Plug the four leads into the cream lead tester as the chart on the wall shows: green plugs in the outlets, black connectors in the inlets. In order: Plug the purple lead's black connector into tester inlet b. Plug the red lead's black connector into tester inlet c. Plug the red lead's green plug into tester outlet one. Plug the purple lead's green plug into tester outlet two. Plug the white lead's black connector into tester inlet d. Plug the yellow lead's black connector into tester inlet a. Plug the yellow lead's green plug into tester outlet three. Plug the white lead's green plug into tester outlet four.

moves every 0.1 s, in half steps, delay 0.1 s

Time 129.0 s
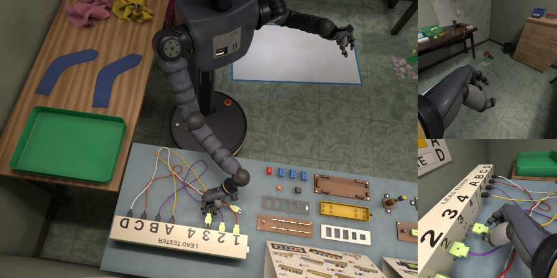C567 R511833304491576436401502516005t516533624i516561625m507545563r490543556l478542551e494798395 L670785481548578460436500423021t515478624i516427626m507457574r490459566l478461560e602794540

hold
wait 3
R499498494502500501500
R498498489503500502500
R497498486
R498500489
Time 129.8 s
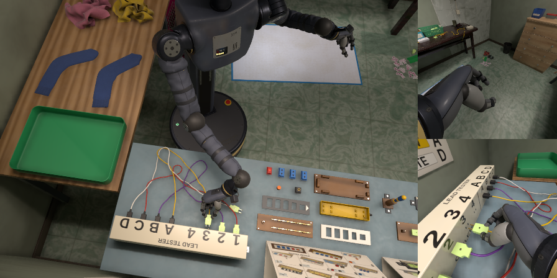C567 R511832302491577437401501516005t516533624i516561625m507545563r490543556l478542551e494797394 L670785481548578460436500423021t515478624i516427626m507457574r490459566l478461560e602794540

R498498489
R499498490
R500500493
hold
hold
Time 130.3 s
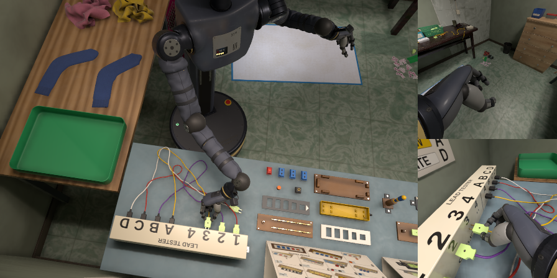C567 R511832300491577437401501516005t515533624i516561625m507545563r490543556l478542551e495795391 L670785481548578460436500423021t515478624i516427626m507457574r490459566l478461560e602794540

hold
hold
R499500494t503518494i503483494
R498500489t503522492i504479492
R498500485t503523491
R497500482i503478491
